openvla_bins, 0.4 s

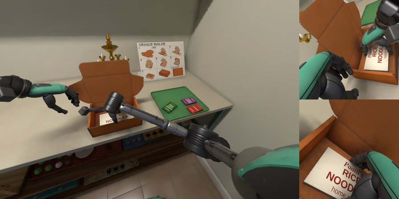R -179 98 553, -4 76 65, -33 -63 71, 86, tips 14 0 124, 22 102 125, 4 100 125, -13 100 121, -28 103 103. L -330 33 435, 10 73 68, -55 61 -57, 31, tips 15 -24 124, 21 -70 125, 4 -70 125, -12 -71 122, -28 -73 109. Base. Head -19 33. Camera 1287, 5 -75 -66

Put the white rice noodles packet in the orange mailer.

128 129 129 128 128 128 187 129 128 128 127 127 128 128 128 128 128 128 128 128 127 129 128 128 128 128 128 128 82 128 128 128 128 128 128 128 128 128 128 128 128 128 128 128 128 128 128 128 128
